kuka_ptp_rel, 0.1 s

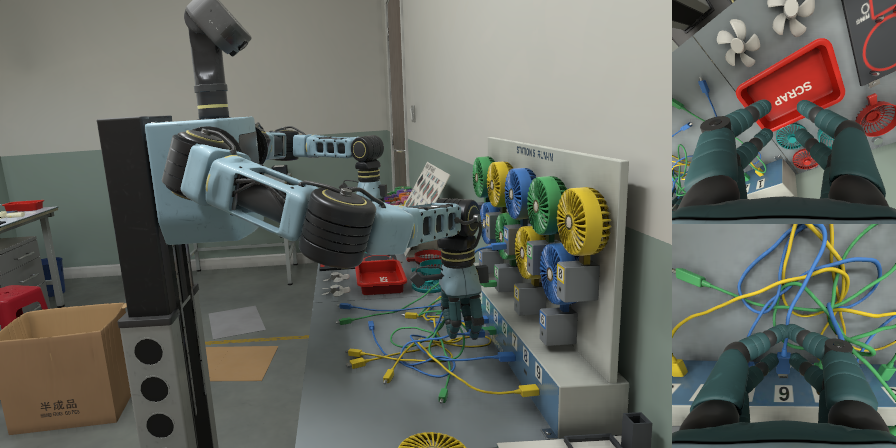R joints 69 37 -83 88 72 -81 -41, 511 -159 867, 4 1 -100, -5 100 1, 0, tips 19 -2 129, 19 8 130, -19 13 130, -19 -13 130. L joints 63 82 -67 126 84 -88 -76, 377 320 964, 0 0 -100, 48 88 0, 26, tips 18 21 131, 19 -21 131, -19 -21 131, -19 21 131. Torso joints 728. Base. Camera 304 -1063 1288, -2 98 -22, 100 0 -7

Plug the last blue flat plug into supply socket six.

R: PTP_REL {A1 -0.13, A2 -0.62, A3 -0.13, A4 -1.20, A5 -0.05, A6 0.39, A7 -0.51}
